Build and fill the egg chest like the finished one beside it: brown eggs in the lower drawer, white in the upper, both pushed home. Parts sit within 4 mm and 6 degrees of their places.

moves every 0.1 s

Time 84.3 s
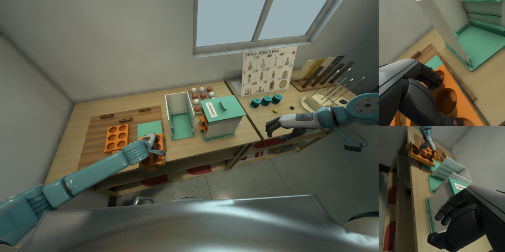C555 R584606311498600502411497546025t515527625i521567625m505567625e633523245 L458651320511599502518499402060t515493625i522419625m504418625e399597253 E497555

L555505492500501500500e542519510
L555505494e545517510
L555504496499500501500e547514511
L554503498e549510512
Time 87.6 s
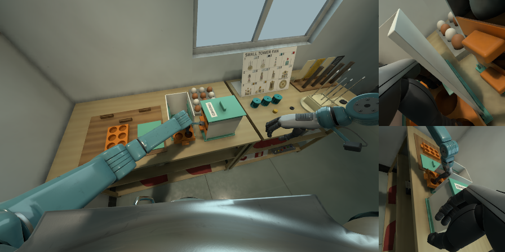C555 R584606311498600502411497546025t515527625i521567625m505567625e633523246 L496654357510600500519498402069t515498624i521414626m504414626e445593280 E497555

Lt500504500
Lt500501500
Lt500499500
hold
hold
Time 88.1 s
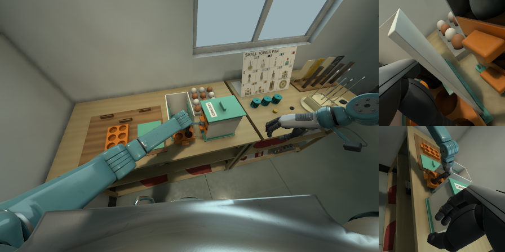C555 R584606311498600502411497546025t515527625i521567625m505567625e633523246 L496654357510600500519498402080t515501624i521406626m504406625e445593280 E497555

L500487500
L499473500
L495464499500497500500
L490461498501495501500e486496505
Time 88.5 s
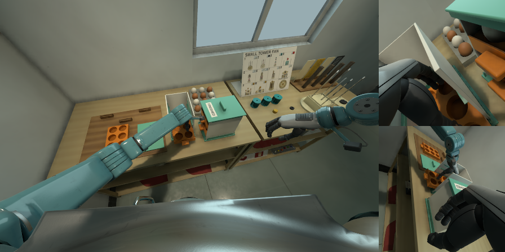C555 R584606311498600502411497546025t515527625i521567625m505567625e633523246 L495645357510599501521499402080t515501624i521406626m504406626e442593281 E497555

L483456498501493501500e482494506
L477452497501492501500e481493506
L473451496501492501500e481493506
L469453494500492502500
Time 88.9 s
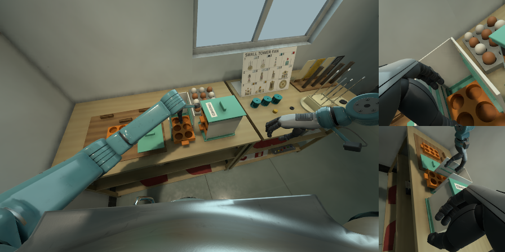C555 R584607311498600502411497546025t515527625i521567625m505567625e633523246 L486625355509600504531501405080t515501624i521406626m504406626e434590283 E497555

L465458493500491501500
L460463492499490501500
L454473490499489501500
L449482489498488500500
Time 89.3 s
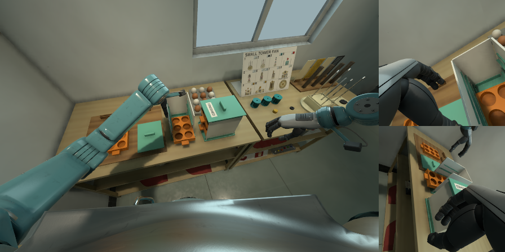C555 R584606311497600502411497546025t515527625i521567625m505567625e633523246 L467609351507600505546501411080t515501624i521406626m504406626e424588283 E497555

L445491488498488500500e467499489
L444497488498488501500e466499486
L444501487498488501500e468500482
L445502486498488501500e469500480
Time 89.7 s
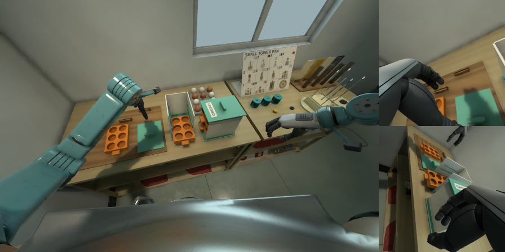C555 R584606311498600502411497546025t515527625i521567625m505567625e633523246 L443607346506600503561499421080t515501624i521406626m504406626e410588277 E497555

L445503486499488501500e470499479
L445504486499487501500e471498478
L445504486499487501500
L445503485499487501500
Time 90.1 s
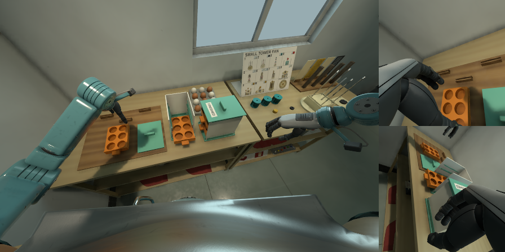C555 R584606311497600502411497546025t515527625i521567625m505567625e633523246 L419609340504600503575499434080t515501624i521406626m504406626e398588267 E497555

L445503485499487501500
L445503485499487502500
L446503485499487502500
L446503484499487501500e478488478
